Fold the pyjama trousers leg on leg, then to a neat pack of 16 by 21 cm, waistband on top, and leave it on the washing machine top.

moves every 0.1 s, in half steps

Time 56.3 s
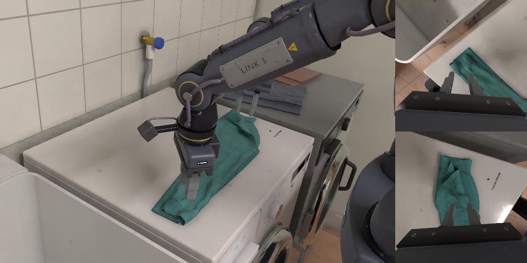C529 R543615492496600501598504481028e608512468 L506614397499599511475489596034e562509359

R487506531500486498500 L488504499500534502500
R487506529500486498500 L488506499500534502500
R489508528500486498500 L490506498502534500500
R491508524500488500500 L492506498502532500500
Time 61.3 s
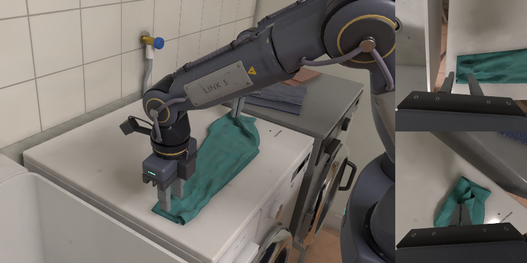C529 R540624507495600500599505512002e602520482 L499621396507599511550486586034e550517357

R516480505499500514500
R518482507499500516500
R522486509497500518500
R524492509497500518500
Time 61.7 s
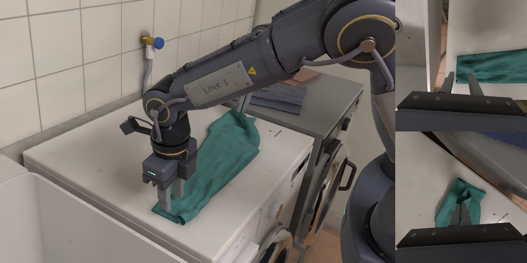C529 R544621509483599498598517512002e611515485 L499621396507599511550486586034e550517357

R526498511497500518500
R528504511499500518500
R528510511499500518500
R528514509497500516500
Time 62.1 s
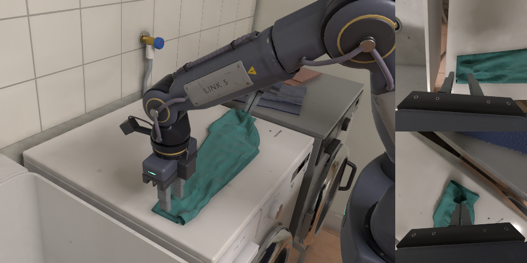C529 R549622511470595497595530512002e620512490 L499621396507599511550486586034e550517357

R526516509497500514500
R522518507499500512500
R518516505498500510500
R514512503498500508500
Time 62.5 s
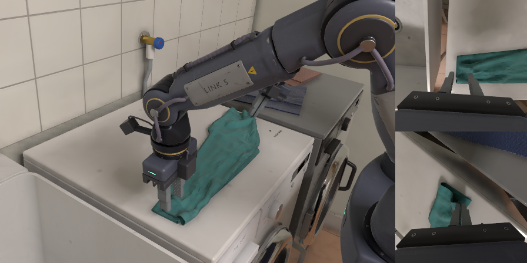C529 R554626513461592495591539511002e625513497 L499621396507599511550487586034e550517357

R512510503500500506500
R508504502500500504500
hold
hold
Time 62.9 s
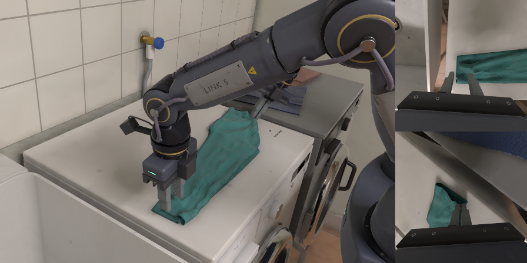C529 R555627513459591495590542511002e627514499 L499621396507599511550487586034e550517357

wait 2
R502498500500500498514 L502500500
R502498500500500494500 L502502500
R502500500501500486500 L502506500
R504502500503500480500 L502506500500500502500
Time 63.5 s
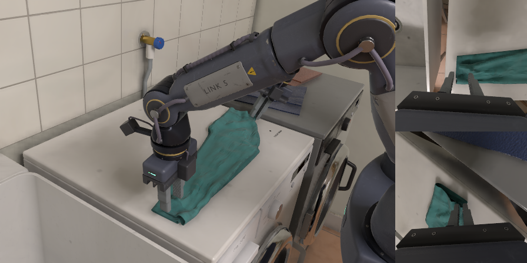C529 R556627513462592495592538511008e625513497 L499622396507599511550487586034e550518357

R510504500503500476500 L502508500
R516504501503500474500e458504464 L502508500498500502500
R518502501503500474500 L502510500
R520500501503500478500 L502512500
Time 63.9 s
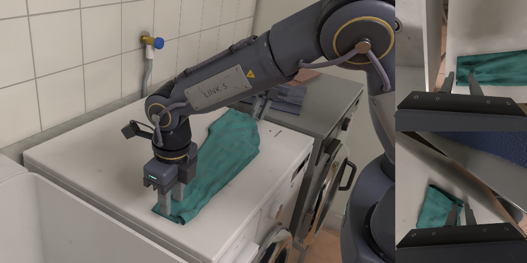C529 R558628514482598497598518512016e617514489 L499624396506599511550488586034e549518357

R522498503503500482500 L502512500498500502500
R522498503503500486500 L504512500
R514494501502498492500 L504510502498500502500
R508490500500492496500 L502510500
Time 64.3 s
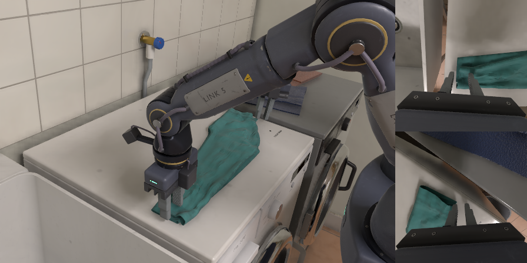C529 R562628514493600499599507513016e614514487 L499627396505599509550490586034e548519358

R504486500500488500500 L502508500498500500500
R502484502500484502500 L502506500
R502482502500480500500 L502504502
R500480502500478500500 L502504500500500502500
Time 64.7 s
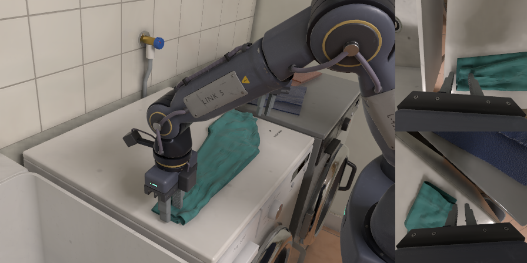C529 R562625514493600498597507523016e617513488 L499629396505600508550490586034e547520359

R496480504500476500500
R492480506500474500500
R488480507498472502500
R488480507498470502500
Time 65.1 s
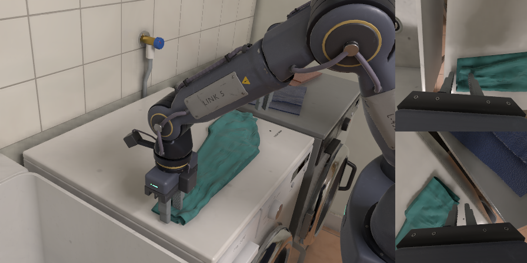C529 R560620516493600497590508543016e619513490 L499629396504600509550491586034e547520359

R484482507500470500500
R482486507500470500500
R480490505500470502500
R478492507500470502500
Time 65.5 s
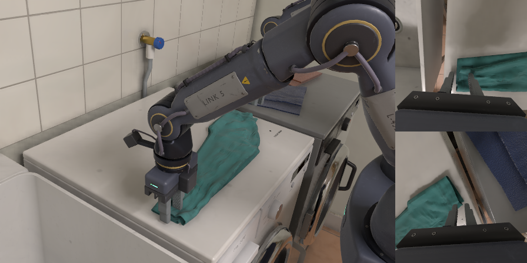C529 R556617517494600495577508563016e618514492 L499629396504600509550491586034e548520359

R478494507500470500500
R478496505500472500500
R482500503500476500500e491518518
R482500503500478502500e495518526
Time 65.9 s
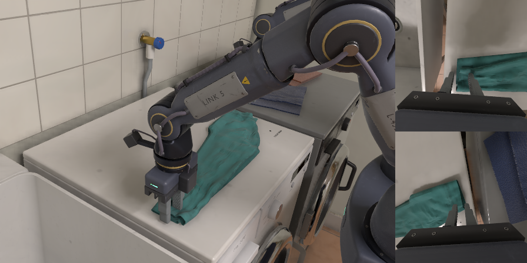C529 R551617518495600494563508578016e616518495 L499629396504600509550491586034e548520359

R486502503498480502500e495518524
R488502501500484500500e493516518
R490502498500488500500
R494502498500490502500
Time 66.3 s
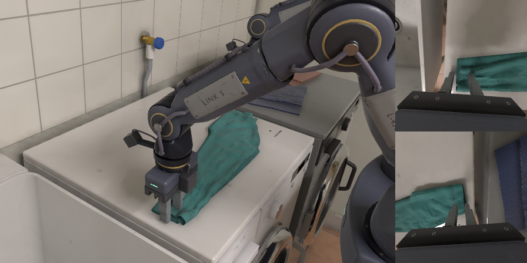C529 R548617519496600492552509585016e615521499 L499629396504600509550491586034e547520359

R498500500
hold
hold
hold
L502500500
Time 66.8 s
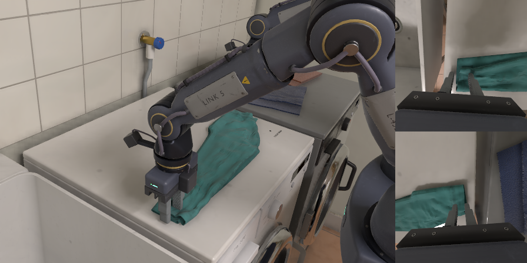C529 R547617519495600493550509586016e615521500 L499629396504600509550491586034e547520359

L502502500
L502502500
L502502500
L502504500
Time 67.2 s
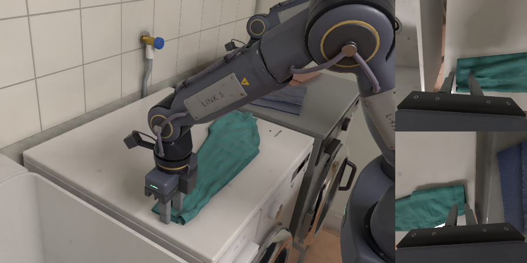C529 R547617519495600493550509586016e615521500 L499630396504600509550491586034e547520359

L502504500
L502504500
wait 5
L502502500500500500500
hold
hold
L504502504500500500492
